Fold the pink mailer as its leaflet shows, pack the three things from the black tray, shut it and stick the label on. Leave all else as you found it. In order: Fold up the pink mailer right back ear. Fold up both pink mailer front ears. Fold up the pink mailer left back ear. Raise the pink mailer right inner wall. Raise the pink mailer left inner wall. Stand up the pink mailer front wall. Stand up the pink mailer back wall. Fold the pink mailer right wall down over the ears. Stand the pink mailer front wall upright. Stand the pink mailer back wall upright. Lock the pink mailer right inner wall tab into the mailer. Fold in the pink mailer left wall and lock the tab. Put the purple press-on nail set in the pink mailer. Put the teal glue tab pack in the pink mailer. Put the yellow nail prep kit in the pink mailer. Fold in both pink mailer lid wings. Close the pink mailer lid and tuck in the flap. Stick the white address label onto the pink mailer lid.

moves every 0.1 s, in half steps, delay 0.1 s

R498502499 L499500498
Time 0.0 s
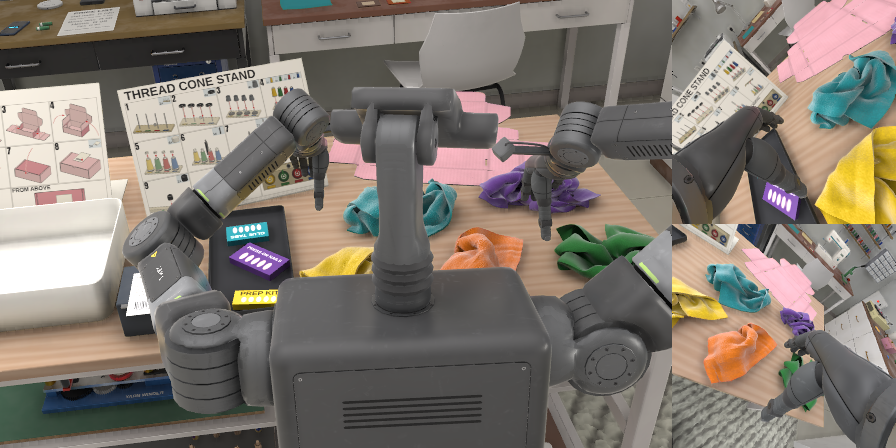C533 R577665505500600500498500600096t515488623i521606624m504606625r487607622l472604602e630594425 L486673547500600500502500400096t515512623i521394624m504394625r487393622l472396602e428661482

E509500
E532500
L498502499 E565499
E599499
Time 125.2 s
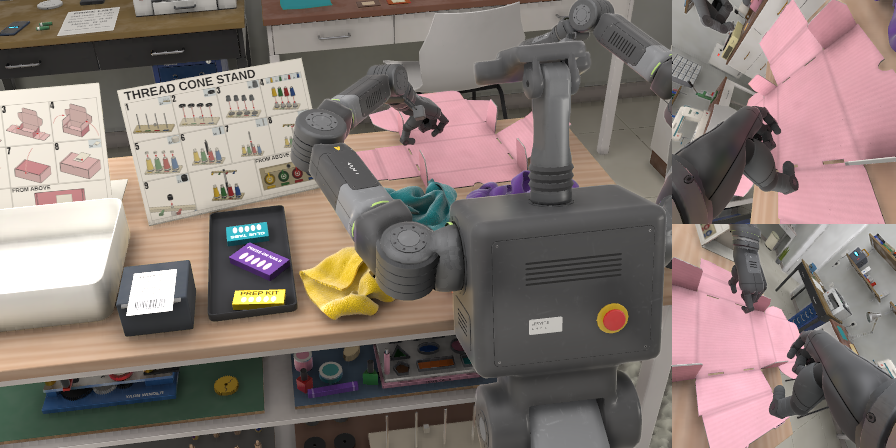C533 R601672648497599517412489547030t516516607i516578607m506544574r490540566l479539559e664650566 L541700640493598521414505450030t516484607i516422608m506456574r490460566l478461560e487654554

R423582499500468486500 L390492481516468491500e413492437
R441596502502466488500 L390494481515470492500e424494436
R449602503501470492500 L392506480511474494500e437500443
R457606505501480494500 L400526481506480499500
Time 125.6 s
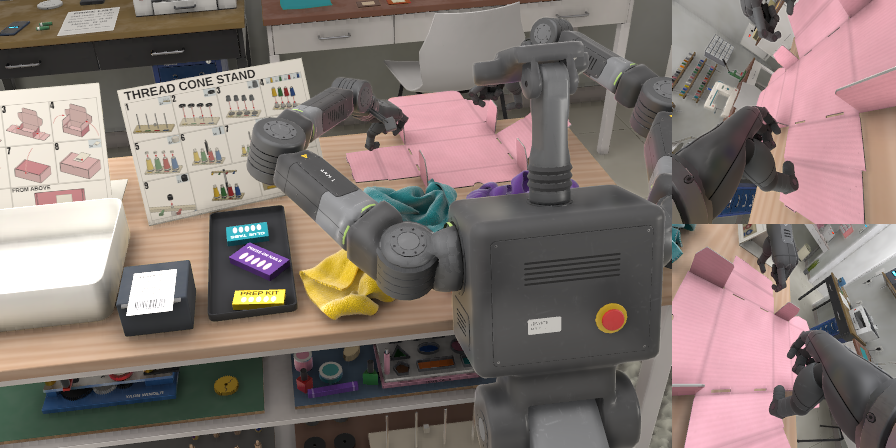C533 R586688648503599517404499527030t516516607i516578607m506544574r490540566l479539559e651655572 L519699637494595530427516434029t516484607i516422608m506456574r490460566l478461560e468651541

R461606505500490498500 L413548485499488504500
R471594503e470542509 L439556490495494505500
R481572503e481530505 L466548494495498505500
R494548501502500500500 L489528496
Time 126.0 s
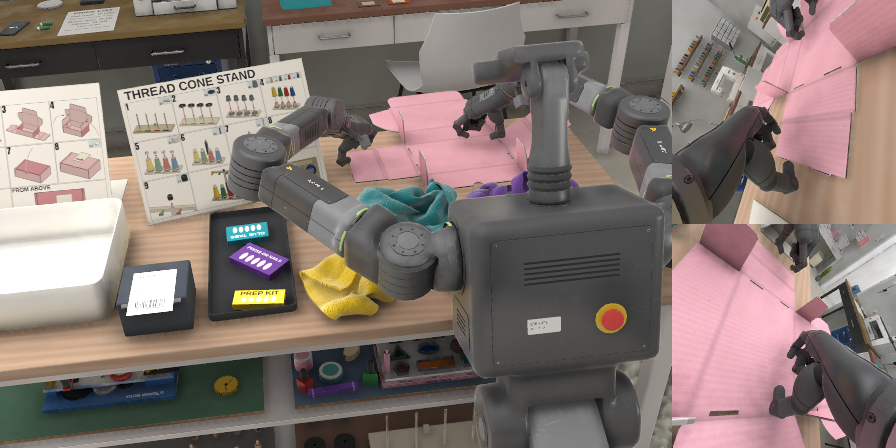C533 R579707650504599517402500520030t516516607i516578607m506544574r490540566l479539559e643665574 L503707635490595529432515428029t516484607i516422608m506456574r490460566l478461560e460655533

R499534496
R503518496
hold
hold
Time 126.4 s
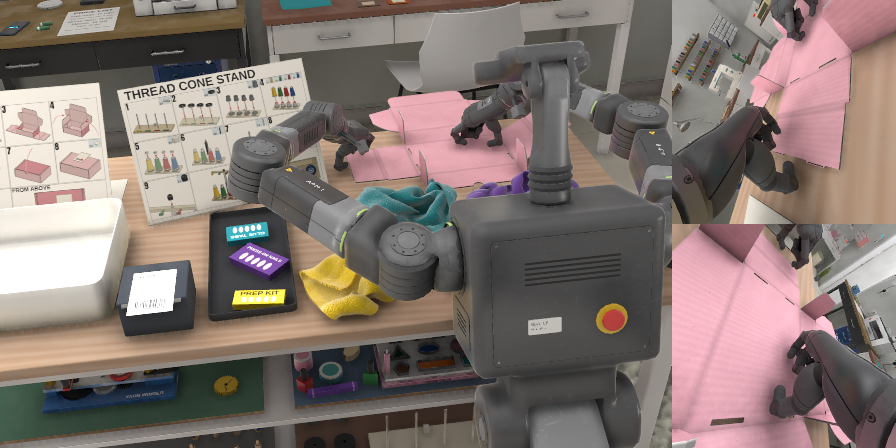C533 R578711650503598518402500520029t515516607i516578607m506544574r490540566l479539559e643667575 L502709634489595529432514428029t516484607i516422608m506456574r490460566l478461560e460656533

Rt501500500
Ri500501501
hold
Ri500501502
L502498500
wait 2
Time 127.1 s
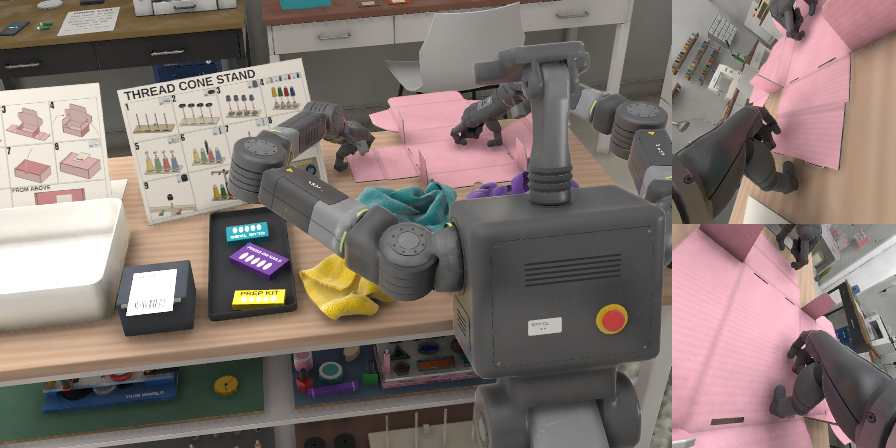C533 R578711650503598518402500520029t516516607i516578607m506544574r490540566l479539559e642667575 L502709635489595529432514428029t516484607i516422608m506456574r490460566l478461560e460656534

hold
L505508497
Ri499501502 L507514495498500502500
Rt501499501 L509512497
